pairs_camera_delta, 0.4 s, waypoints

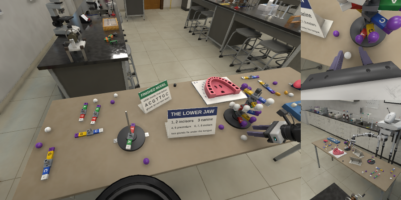R 519 154 667, -40 15 90, 80 -41 43, 47. Base. Head -13 46. Camera 655, 0 -70 -72

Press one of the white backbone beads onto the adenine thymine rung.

position x=-8 y=+7 z=+1 | base forward=+0 left=+0 turn_left=+0.0 | head pan=+0.1 tilt=+0.0
